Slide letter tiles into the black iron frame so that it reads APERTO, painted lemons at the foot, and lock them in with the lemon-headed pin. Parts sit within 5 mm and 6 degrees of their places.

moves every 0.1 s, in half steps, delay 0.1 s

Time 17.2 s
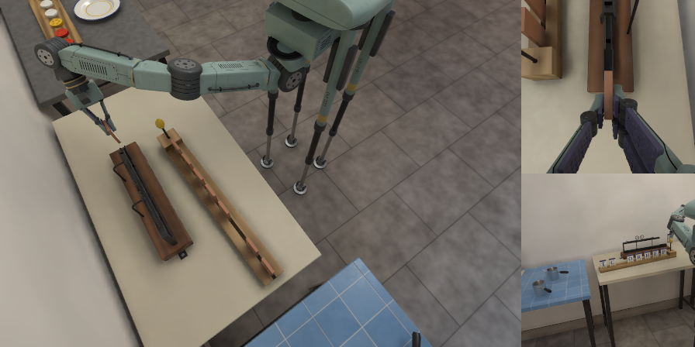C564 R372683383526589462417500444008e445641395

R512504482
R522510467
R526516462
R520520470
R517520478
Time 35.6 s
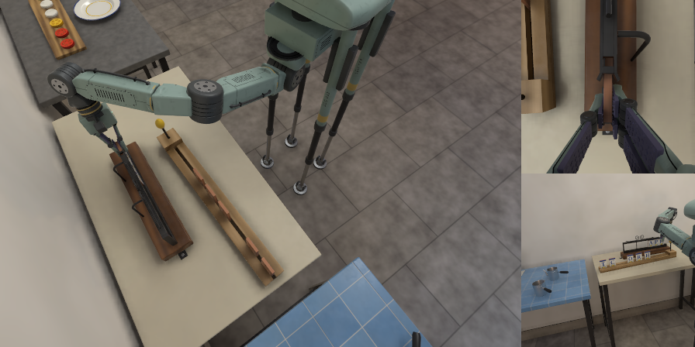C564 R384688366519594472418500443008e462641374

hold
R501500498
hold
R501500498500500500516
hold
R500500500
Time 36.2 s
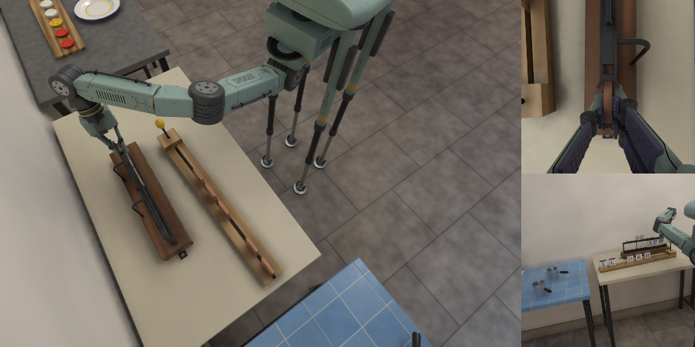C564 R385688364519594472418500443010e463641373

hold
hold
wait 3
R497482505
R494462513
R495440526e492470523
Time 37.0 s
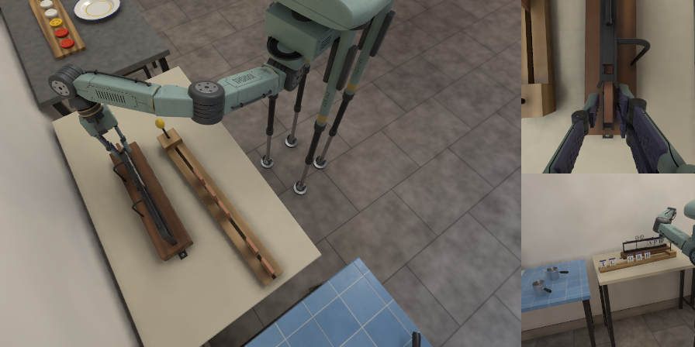C564 R385688364519594472418500443024e463640373

R506432538498500499500e499460523
R538444554
R574470559497498498500
R603494533494498494500e579472454
R613506496494496494500e590476452
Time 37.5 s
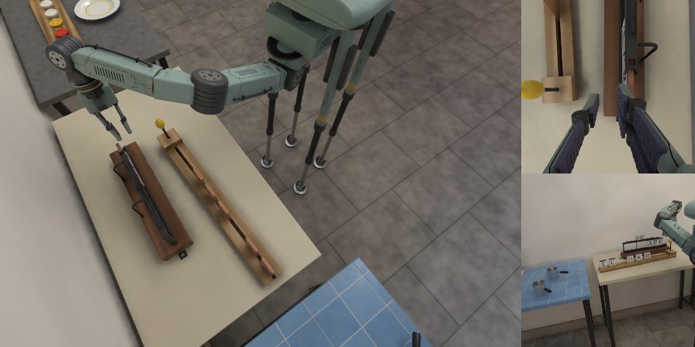C564 R392674375519593470418499443024e467632374

R615508457494496494500e597482452
R607504430496496492500e598490457
R601502414496496492500e595492462
R600500408497494493500e599496467
R600500408e603498472
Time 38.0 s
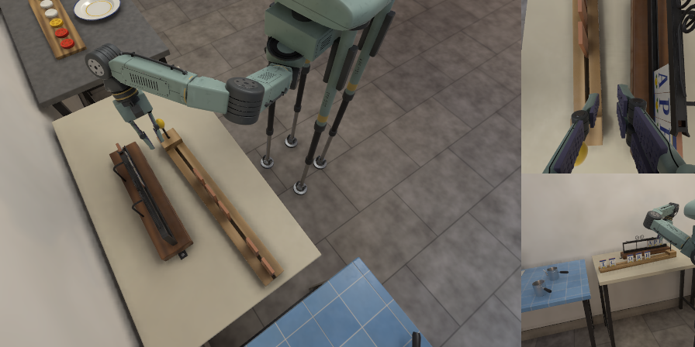C564 R416675366524591465419499442024e491627362

R598502414499496497500e603500480
R605502419498496499500e609502484
R607506430e607506492
R604522437498496499500e603512494
R591540450e586518497
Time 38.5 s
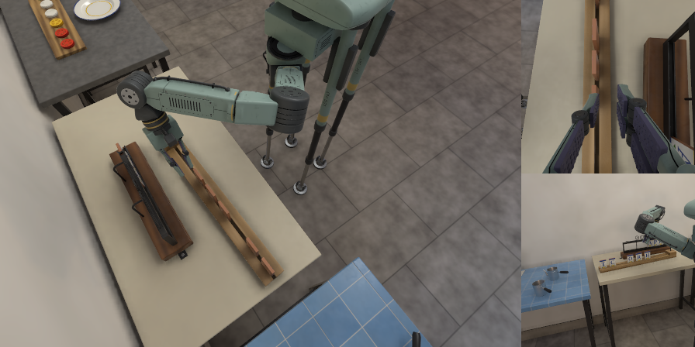C564 R445676341526590465421499439024e519628356

R563546467
R536542483
R511524495
hold
hold
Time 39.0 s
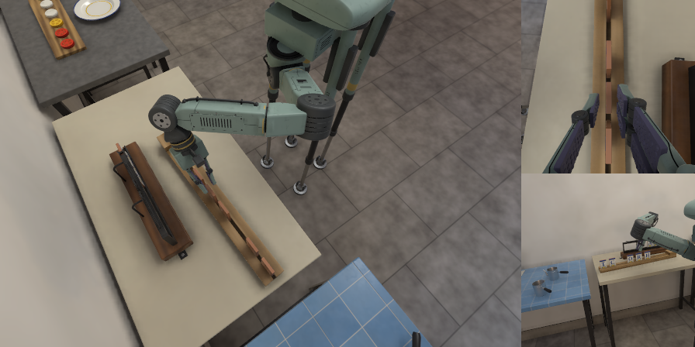C564 R459685333527590465422499438024e533632355

R500500500
R500504500
R498518499
R497536501
R497554501
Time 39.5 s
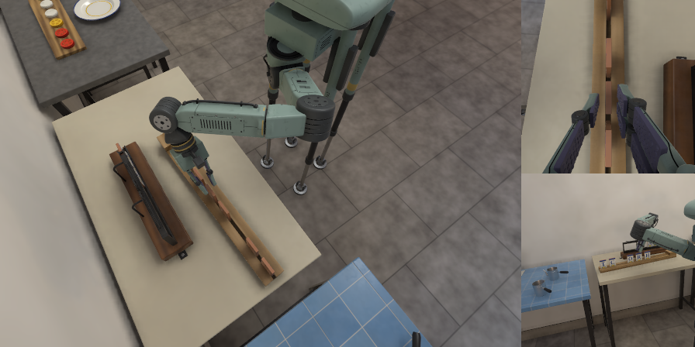C564 R459687333527590465422499438024e532633354

R499562502e497522491
R500550500
R500534500
R500518500
R500506500500500500500
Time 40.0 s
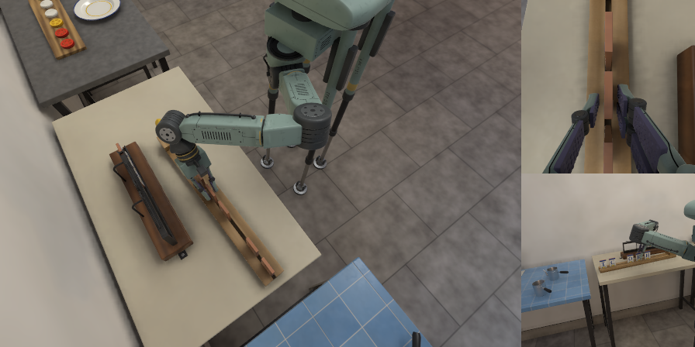C564 R458699333528589465422500438024e532638352

hold
hold
R500498500500500500476
hold
hold
hold
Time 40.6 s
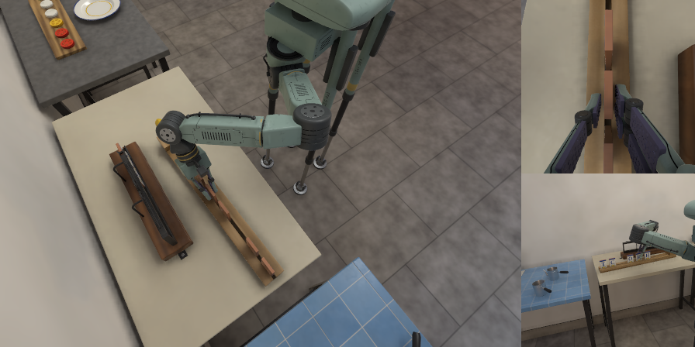C564 R458699333528589465422500438015e532639352

hold
hold
hold
hold
hold
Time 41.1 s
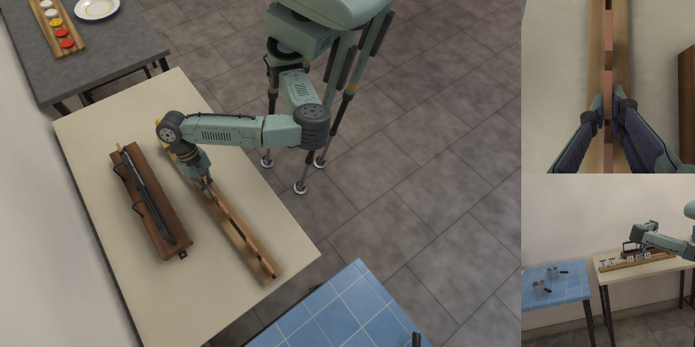C564 R458699333528589465422500438008e532639352

hold
R500488500
R498472499
R495444497
R486426493e485466512
R453424483e451466508
R422442477e420478502
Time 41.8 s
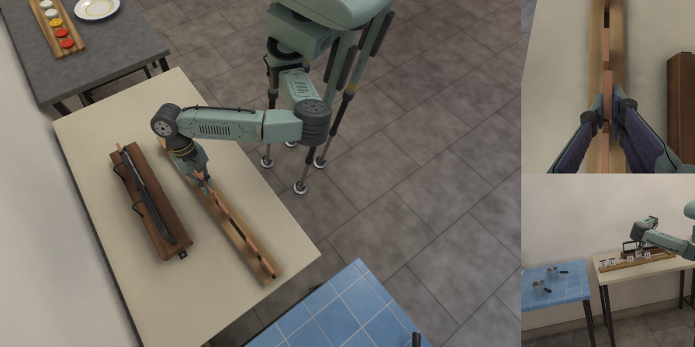C564 R457689333527590465422500438008e531634353

R396468498498502499500e396492500
R387488528498504499500e391500504
R391500562e395502509
R400502582499504502500e402502514
R405504595499504502500e405502520
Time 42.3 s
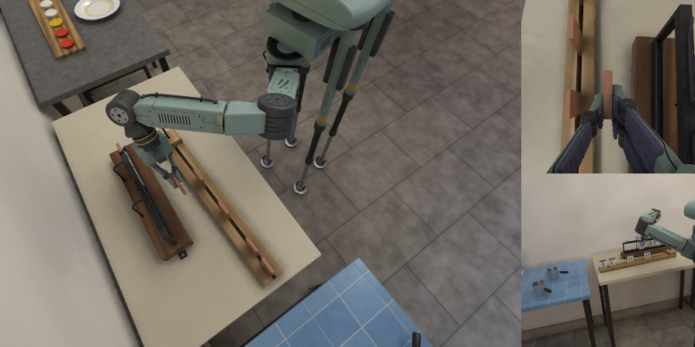C564 R435681335528589465421501439008e506632355

R411504597500504500500e408504525
R413502601500504500500e406504533
R412502603e404504539
R413502598500504500500e407508546
R408502595e403510555
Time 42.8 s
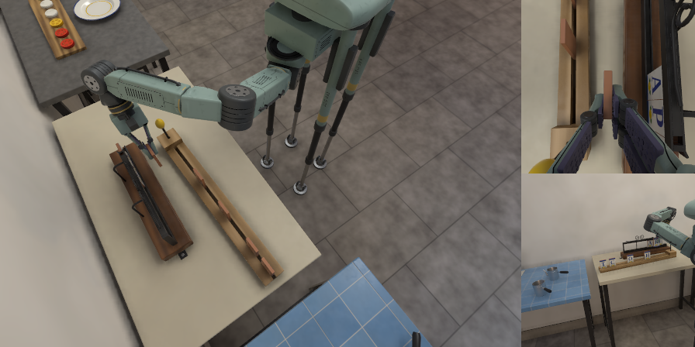C564 R412682360527589463419500441008e482633363

R399504589e398518566
R395502574501502503500e400518575
R391504548501504503500e404524583
R391504523e408528590
R416506499e434524574
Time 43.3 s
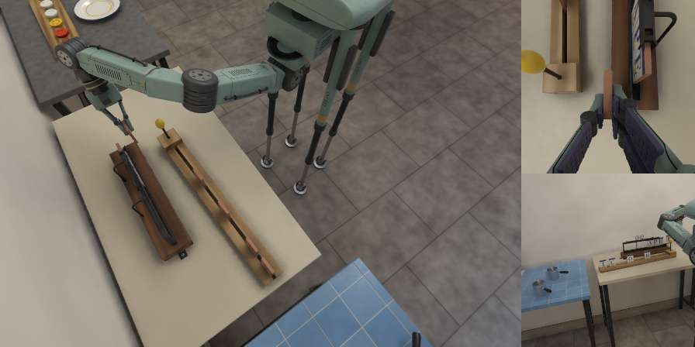C564 R385683383526589464418501443008e456637382

R448504487
R478500486
hold
R498500496
hold
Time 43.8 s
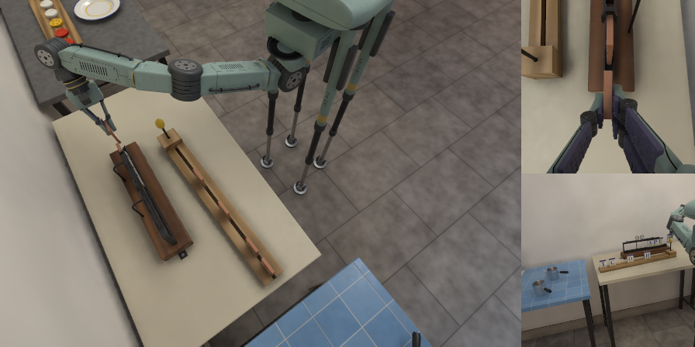C564 R373684383525590463417500444008e446641394

hold
R511504483
R521510468
R524516463500500500500
R520520470
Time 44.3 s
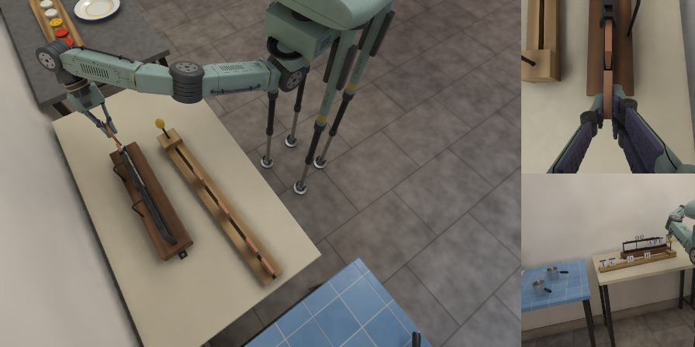C564 R374684380525589463417500444008e448641391

R516520477
R516516479
R521510473
R526504465e526492472
R528500461e529490471
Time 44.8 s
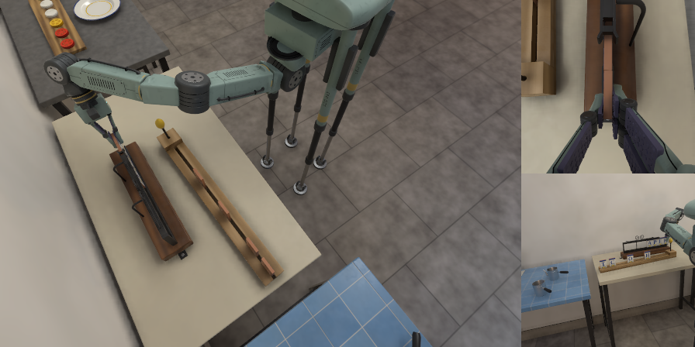C564 R378689374525589463417500444008e453642383

R527500460e528492473
R521500468
R516500477
R508500488
R503502495
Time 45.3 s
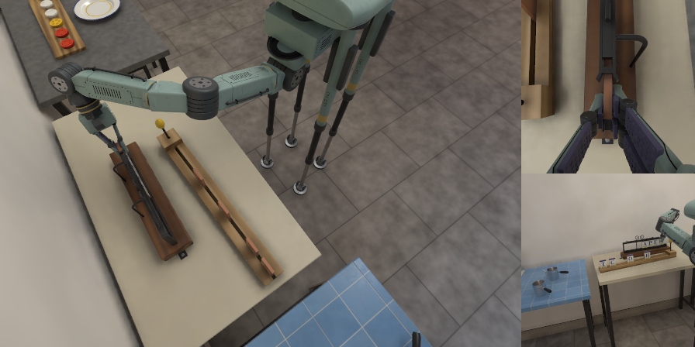C564 R385689365525590463417500444008e459641377

hold
hold
R501502498500500500516
hold
hold
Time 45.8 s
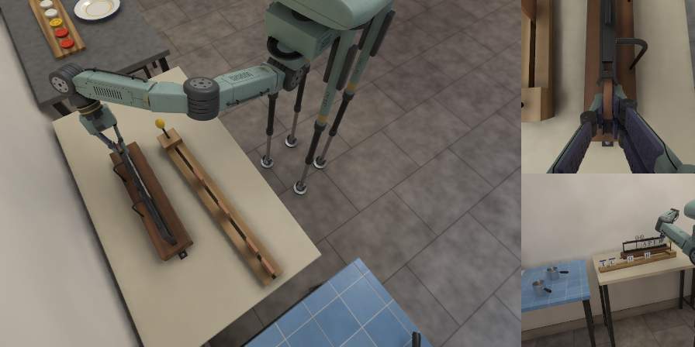C564 R385689364525589463417500444010e459641376

hold
hold
hold
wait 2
R496484507
R491466513
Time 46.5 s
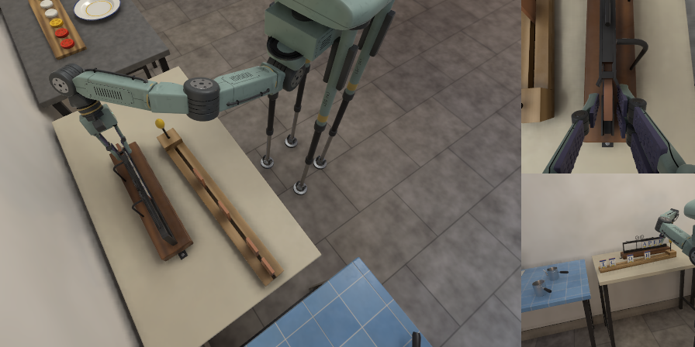C564 R385689364525589463417500444024e459641376

R491444528
R501436542e496466524
R531444554e521454504
R566462556e552450480
R595482534498498499500e579456457
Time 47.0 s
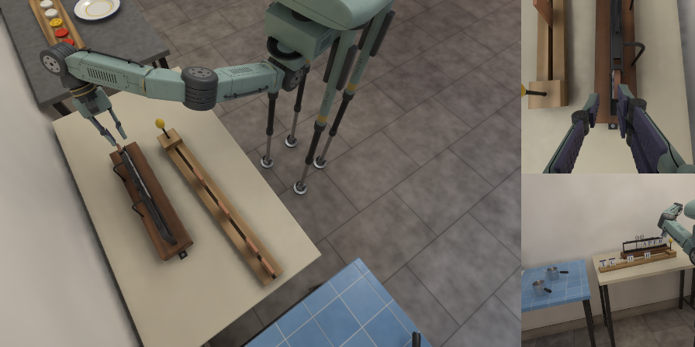C564 R385678371525590463417500444024e459634380

R608496505e593468447
R609504467e600478444
R605504440502496497500e602486448
R600502422e602490455
R596502415e600494461
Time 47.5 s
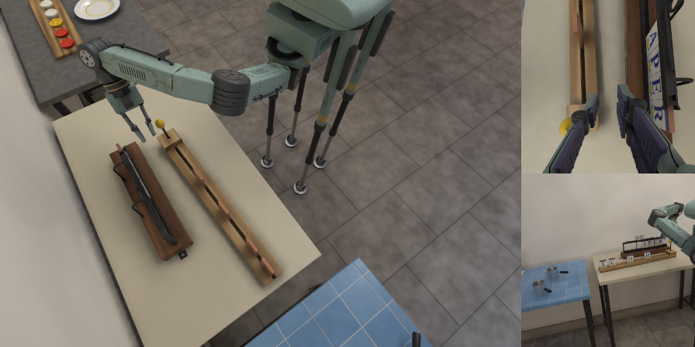C564 R412675370525589462418499443024e482626367

R589502410499498497500e595498470
R587502406e593500476
R586502404499496497500e592502482
R582500406e584504486
R582500406498498499500e582506490
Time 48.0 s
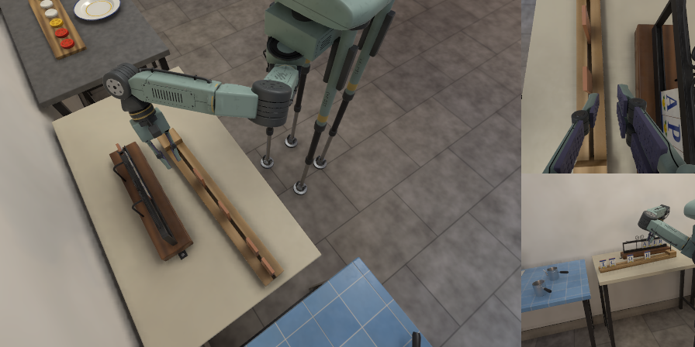C564 R434675346527589462419500442024e507625359

R584500407498498499500e578506495
R583500409e573508498
R586500408500498500500e572510500
R585500412500498500500e567510501
R589500410500498500500e564510505
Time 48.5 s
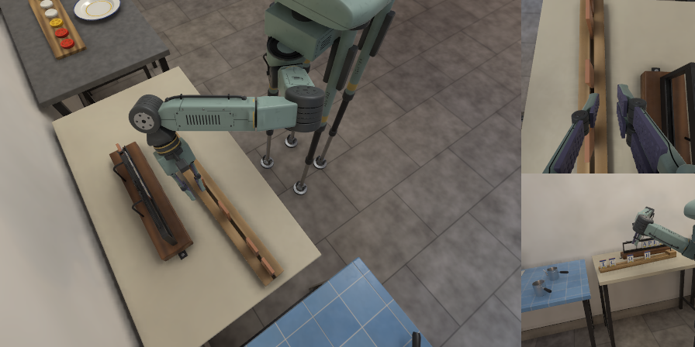C564 R453675324528588463420500440024e527627356

R589500413500498500500e559512506
R592500412e556514506
R592500417499498502500e552512508
R595504419e549514509
R595508422e545516508
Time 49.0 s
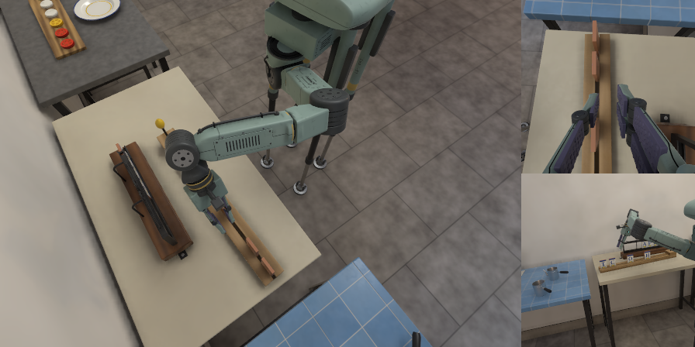C564 R475675301528589464421500439024e542630357

R597514423e540518505
R586526432e535522502
R574538444498498499500e529526500
R547542462
R527534477
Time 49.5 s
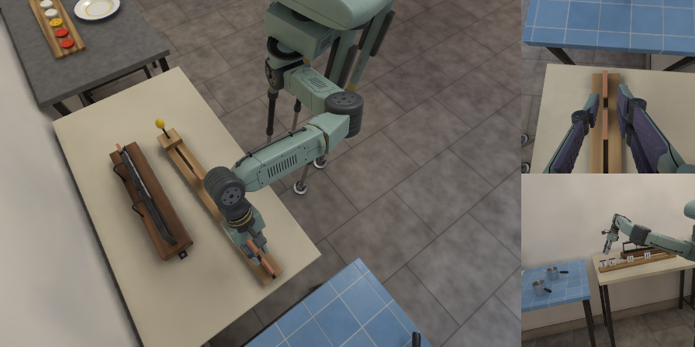C564 R500680280528589464422500438024e552636358

R510518492
R503506499500500500500
hold
R498500499
R498504499
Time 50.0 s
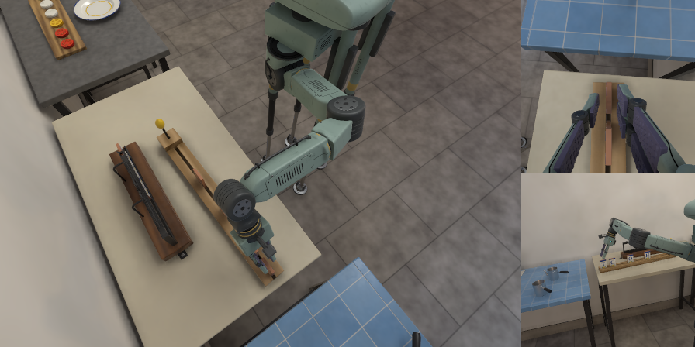C564 R503685277529589464422500438024e554639358

R500518500
R502536501
R502554501
R500560500e506522494
R500552500
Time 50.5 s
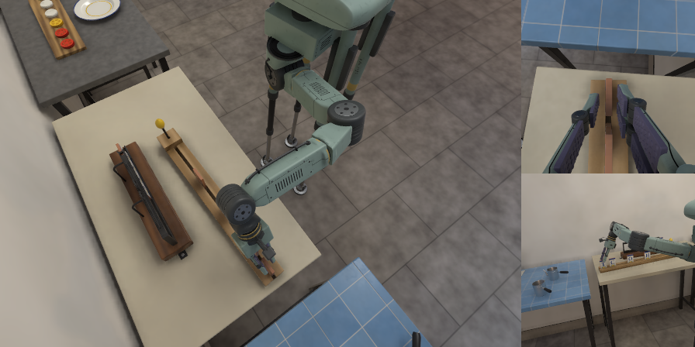C564 R503691277529589464422500438024e555642357

R500534500
R500518500
R500506500
hold
hold
R500500500500500500476
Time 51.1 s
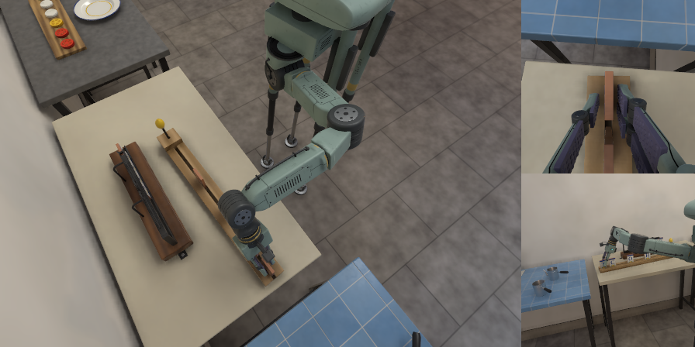C564 R503700277529589464422500438024e556645356

hold
hold
hold
hold
hold
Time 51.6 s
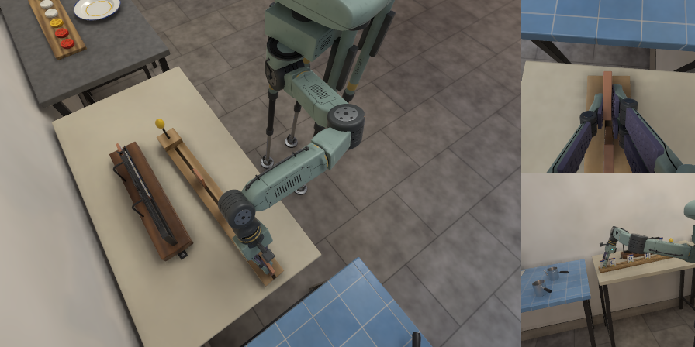C564 R503700277529589464422500438009e556645356

hold
hold
hold
hold
R500488500
R500472500
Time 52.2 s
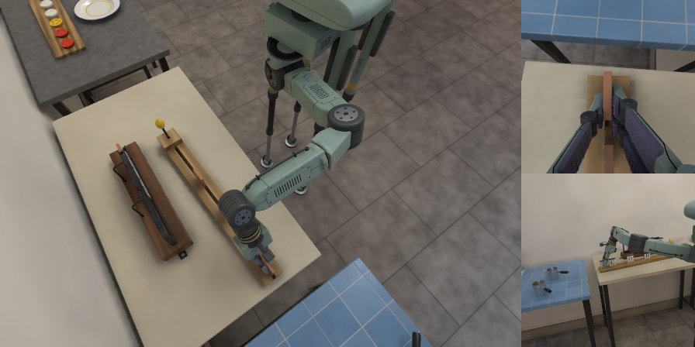C564 R503700277529589464422500438008e556645356

R497446498
R486430496e477466502
R457426486
R426436482
R400462495
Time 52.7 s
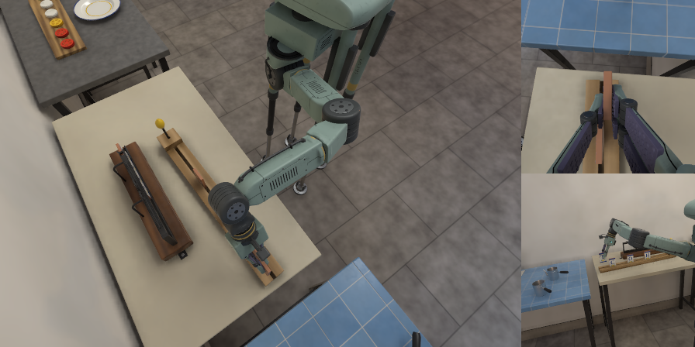C564 R498685275528589465422500438008e551639356

R393486520e426492482
R390496549498502499500e442490490
R400500570e459488497
R407502585e467490499
R412502588502502501500e467490499
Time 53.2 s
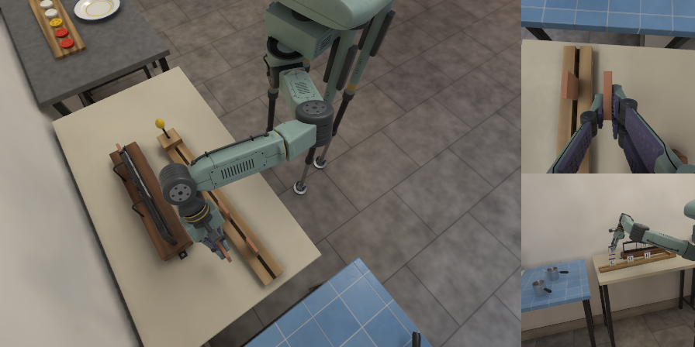C564 R472682286529589463421500438008e533637353

R412500595e461488501
R415500595502502501500e457490500
R418500597e452492499
R418502597502502501500e447494500
R419500600e441494502
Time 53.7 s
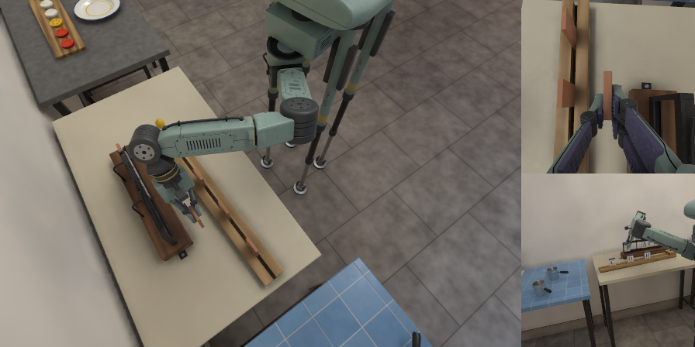C564 R450682311528589463420500439008e523634353

R422500599500502500500e437496504
R421500601500502500500e431494507
R421502601e426496510
R419502600503502499500e421498514
R420502598e416500518
